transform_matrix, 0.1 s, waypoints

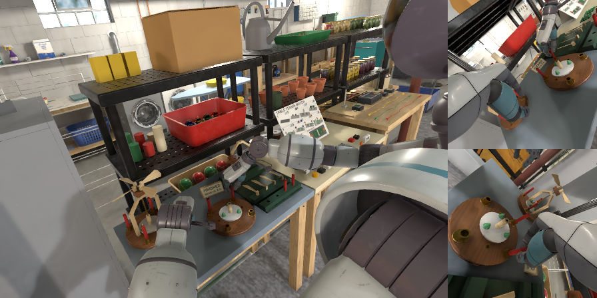R 816 3 857, 35 -1 -94, 15 99 4, 3, tips 21 41 153, 24 74 155, 9 56 79. L 662 291 928, 33 2 -94, -85 45 -28, 16, tips 21 -33 153, 23 -84 155, 9 -54 93. Base. Camera 1 453 1546, 79 -42 -46, -52 -85 -11
right matrix: -0.923 0.151 0.353 0.816 0.157 0.988 -0.013 0.003 -0.350 0.044 -0.936 0.857; gripper: 0.003; thumb: 0.021 0.041 0.153; index: 0.024 0.074 0.155; middle: 0.009 0.056 0.079
left matrix: -0.419 -0.847 0.327 0.662 -0.893 0.449 0.021 0.291 -0.165 -0.284 -0.945 0.928; gripper: 0.016; thumb: 0.021 -0.033 0.153; index: 0.023 -0.084 0.155; middle: 0.009 -0.054 0.093
base: 0.000 0.000 0.000

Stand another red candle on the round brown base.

right matrix: -0.923 0.151 0.353 0.816 0.157 0.988 -0.012 0.004 -0.351 0.044 -0.936 0.858; gripper: 0.013; thumb: 0.021 0.034 0.153; index: 0.023 0.082 0.155; middle: 0.009 0.054 0.083
left matrix: -0.419 -0.847 0.327 0.662 -0.893 0.449 0.021 0.291 -0.165 -0.284 -0.945 0.929; gripper: 0.015; thumb: 0.022 -0.033 0.153
